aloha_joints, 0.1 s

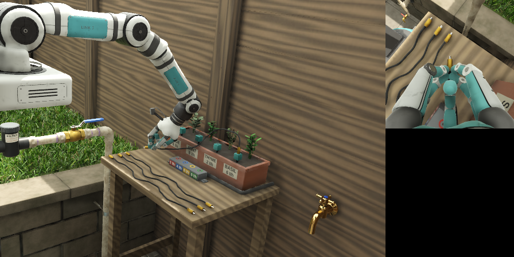R joints -3 83 54 30 66 3, 640 143 856, -32 44 -84, 87 -21 -44, 12, tips 0 -15 147, 16 -4 147, 4 3 142, 13 -17 93, -6 -6 142. Torso joints 865. Camera -270 -1042 1432, 65 69 -31, 75 -66 10
[-0.049, 1.442, 0.949, 0.522, 1.147, 0.050, 0.07, 0.000, -0.015, 0.147, 0.016, -0.004, 0.147, 0.004, 0.003, 0.142, 0.013, -0.017, 0.093, -0.006, -0.006, 0.142, 0.865]

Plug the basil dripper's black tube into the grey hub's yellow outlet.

[-0.049, 1.442, 0.949, 0.522, 1.147, 0.050, 0.10, 0.000, -0.014, 0.147, 0.012, -0.005, 0.146, -0.008, -0.011, 0.128, 0.013, -0.017, 0.094, 0.011, 0.004, 0.128, 0.865]
